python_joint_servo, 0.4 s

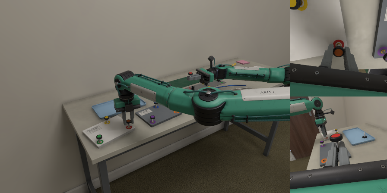R joints 65 -3 -65 47 -37 36 -89, 750 244 147, 17 99 -1, 99 -17 0, 5. L joints 75 49 -64 35 73 -90 151, 695 663 47, 1 0 -100, -22 -98 0, 24. Torso joints 562. Camera -41 1001 590, 77 -45 -46, -52 -85 -3
right.servo_j([1.134, -0.055, -1.131, 0.819, -0.649, 0.631, -1.554])
right.gripper.move(0.005)
left.servo_j([1.317, 0.858, -1.117, 0.619, 1.269, -1.575, 2.642])
left.gripper.move(0.024)
torso.move(0.562)

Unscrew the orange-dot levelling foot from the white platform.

right.servo_j([1.131, -0.057, -1.129, 0.816, -0.648, 0.633, -1.559])
right.gripper.move(0.004)
left.servo_j([1.314, 0.849, -1.104, 0.604, 1.256, -1.577, 2.929])
left.gripper.move(0.019)
torso.move(0.564)
